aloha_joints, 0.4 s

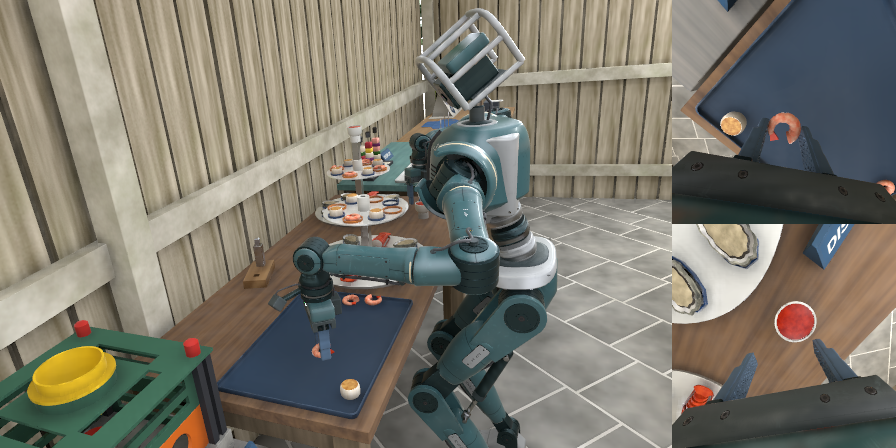R joints 83 99 -91 135 -95 83 -100, 276 -377 868, 1 1 -100, -70 -71 -2, 78. L joints 120 112 -119 108 -100 91 34, 271 551 852, 1 0 -100, 58 -82 1, 42. Torso joints 335. Base. Camera -142 1332 1446, 39 -85 -35, -92 -38 -10
[2.090, 1.952, -2.079, 1.879, -1.753, 1.594, 0.587, 0.38, 1.448, 1.730, -1.595, 2.349, -1.651, 1.440, -1.738, 0.71, 0.335, 0.000, 0.000, 0.000]

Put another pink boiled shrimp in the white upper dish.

[2.110, 1.913, -2.044, 2.120, -1.697, 1.686, 0.543, 0.36, 1.449, 1.730, -1.594, 2.349, -1.651, 1.440, -1.738, 0.71, 0.335, 0.000, 0.000, 0.000]
